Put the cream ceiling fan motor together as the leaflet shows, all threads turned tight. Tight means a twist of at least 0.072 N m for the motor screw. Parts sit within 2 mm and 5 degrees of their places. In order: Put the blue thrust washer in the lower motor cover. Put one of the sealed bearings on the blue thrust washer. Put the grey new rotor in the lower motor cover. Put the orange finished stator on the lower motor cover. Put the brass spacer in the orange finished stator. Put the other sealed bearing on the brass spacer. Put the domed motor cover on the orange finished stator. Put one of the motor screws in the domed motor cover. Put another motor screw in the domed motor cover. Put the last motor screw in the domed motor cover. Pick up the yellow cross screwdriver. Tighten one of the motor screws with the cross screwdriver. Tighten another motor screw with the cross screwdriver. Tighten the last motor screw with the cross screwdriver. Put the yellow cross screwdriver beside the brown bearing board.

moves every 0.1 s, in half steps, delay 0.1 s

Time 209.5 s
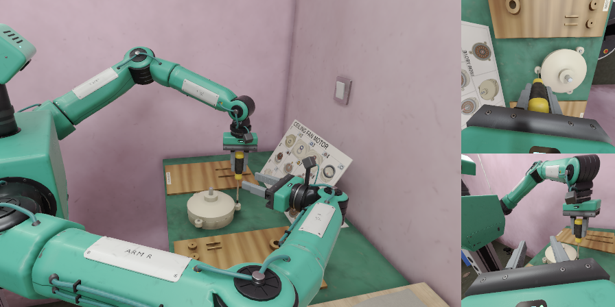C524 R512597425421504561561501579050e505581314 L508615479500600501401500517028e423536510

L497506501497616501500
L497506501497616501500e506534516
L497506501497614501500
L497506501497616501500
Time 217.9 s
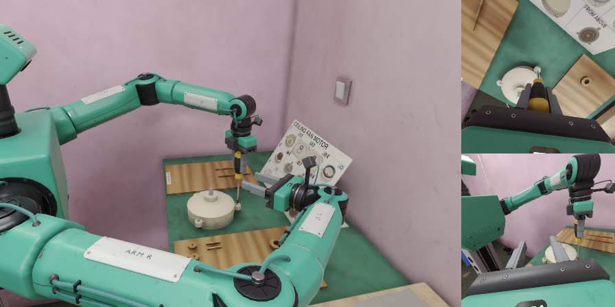C524 R513597425421504561561501579050e505581314 L508615479500600500575500434028e424556519

L498498504500386500500e504486491
L497498501500386500500
L496496500503386499500
L496498500503386499500
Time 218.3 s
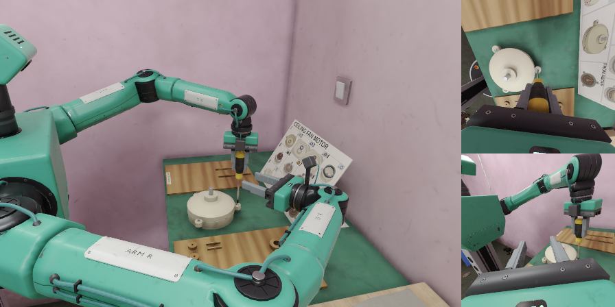C524 R513597425421504561561501579050e505581314 L508615479500600500599500511028e424552518

L496498503500386500500e502484490
L496498503500386500500
L496498503500386500500
L495498502502386501500
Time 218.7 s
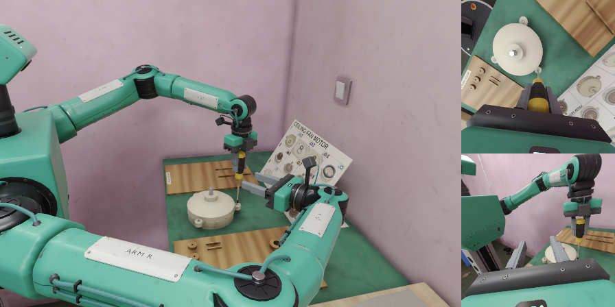C524 R513597425421504561561501579050e505581314 L508615479500600500560500580028e424549517

L495496502503386499500
L496498500503386499500e502480486
L496498500501386498500
L497498501500386500500
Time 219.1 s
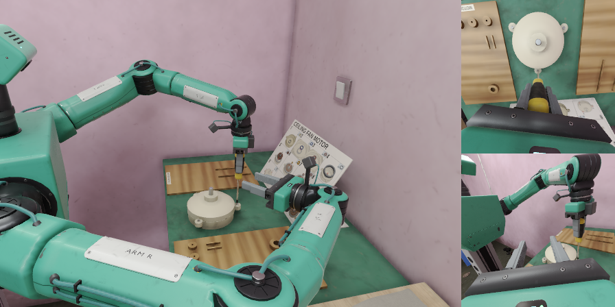C524 R513597425421504561561501579050e505581314 L508615479500600500483500599028e423544515

L496498500500388500500
L496496500500386500500e504476482
L496496500502386501500
L497496501502386501500
